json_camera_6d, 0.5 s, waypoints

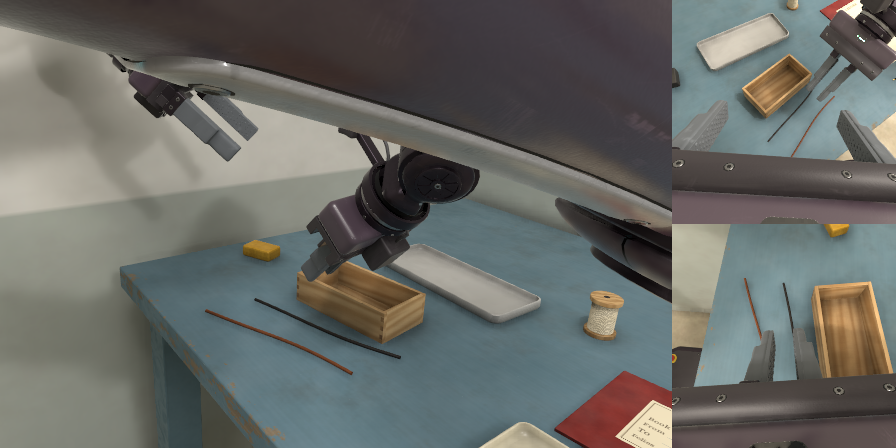R -16 46 630, -50 51 70, 70 -23 67, 18. L -115 -101 654, 71 67 21, -3 32 -95, 110. Camera 345, 5 -94 -33
{"right": {"position": [-0.016, 0.046, 0.630], "rotation": [-0.502, -0.830, 0.242, 0.704, -0.230, 0.672], "gripper": 0.018}, "left": {"position": [-0.115, -0.101, 0.654], "rotation": [0.701, -0.669, -0.248, -0.025, 0.324, -0.946], "gripper": 0.110}}

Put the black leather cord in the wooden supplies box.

{"right": {"position": [-0.015, 0.057, 0.656], "rotation": [-0.491, -0.835, 0.250, 0.695, -0.203, 0.689], "gripper": 0.018}, "left": {"position": [-0.115, -0.101, 0.654], "rotation": [0.700, -0.669, -0.249, -0.026, 0.325, -0.945], "gripper": 0.110}}
